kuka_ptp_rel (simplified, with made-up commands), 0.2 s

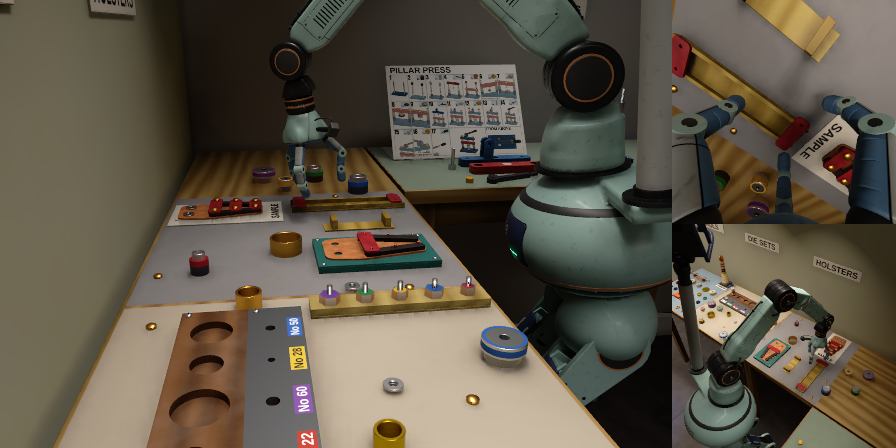R joints 3 34 97 -4 51 -21, 468 -46 72, -16 -6 -99, 92 34 -17, 96, tips 0 -57 147, 48 28 147, -48 28 146. Torso joints 272. Base. Camera 271 1074 379, 13 -93 -33, -99 -13 0

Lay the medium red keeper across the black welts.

PTP_REL {A1 2.35, A2 3.34, A3 -4.44, A4 0.29, A5 2.50, A6 1.41}
GRIP(97.0)
